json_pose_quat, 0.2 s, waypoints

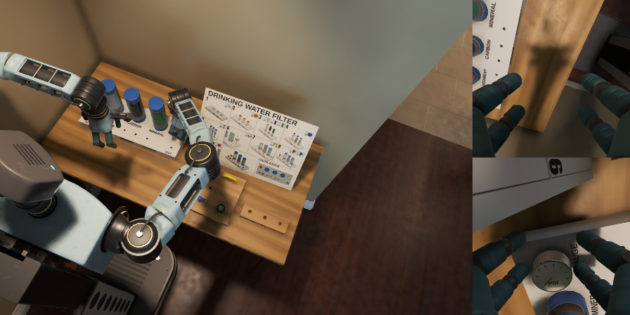R 565 -99 59, 0 0 -100, -98 18 0, 47, tips 19 -32 131, 19 32 131, -19 31 130, -19 -32 131. L 341 32 311, 0 0 -100, -94 -33 0, 56, tips 19 36 130, 19 -36 131, -19 -36 131, -19 36 131. Base. Camera -35 -456 1322, 41 9 -91, 36 -93 8
{"right": {"position": [0.565, -0.099, 0.059], "rotation": [0.001, -0.640, 0.769, 0.002], "gripper": 0.047, "thumb": [0.019, -0.032, 0.131], "index": [0.019, 0.032, 0.131], "middle": [-0.019, 0.031, 0.130], "ring": [-0.019, -0.032, 0.131]}, "left": {"position": [0.341, 0.032, 0.311], "rotation": [0.002, 0.815, -0.580, 0.002], "gripper": 0.056, "thumb": [0.019, 0.036, 0.130], "index": [0.019, -0.036, 0.131], "middle": [-0.019, -0.036, 0.131], "ring": [-0.019, 0.036, 0.131]}, "base": [0.000, 0.000, 0.000]}

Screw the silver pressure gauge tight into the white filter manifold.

{"right": {"position": [0.569, -0.100, 0.058], "rotation": [0.001, -0.716, 0.698, -0.002], "gripper": 0.048, "middle": [-0.019, 0.032, 0.131]}, "left": {"thumb": [0.019, 0.037, 0.130], "index": [0.019, -0.037, 0.131], "ring": [-0.019, 0.035, 0.131]}}
